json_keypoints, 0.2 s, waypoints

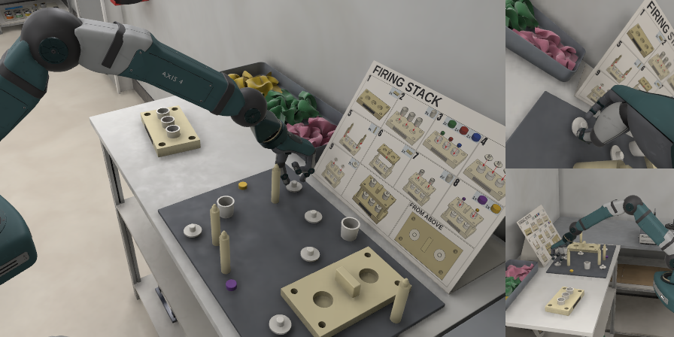R 623 -362 40, 0 0 -100, 83 -56 0, 11, tips 15 29 124, 16 67 125, 6 43 74. Base. Camera -92 -845 688, 62 52 -59, 65 -76 0
{"arm": {"points": [623.4, -362.4, 159.7, 610.6, -353.3, 39.7, 636.2, -370.7, 39.7], "thumb": [15.2, 29.2, 124.2], "index": [15.6, 66.9, 125.0], "middle": [6.5, 43.3, 73.9]}, "base": [0.0, 0.0, 0.000]}

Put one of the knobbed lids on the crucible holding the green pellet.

{"arm": {"points": [623.5, -362.7, 154.6, 614.7, -356.2, 34.6, 632.2, -367.8, 34.6], "thumb": [15.4, 36.8, 124.3], "index": [15.8, 59.8, 125.1], "middle": [6.5, 44.1, 74.0]}, "base": [0.2, 0.0, 0.000]}
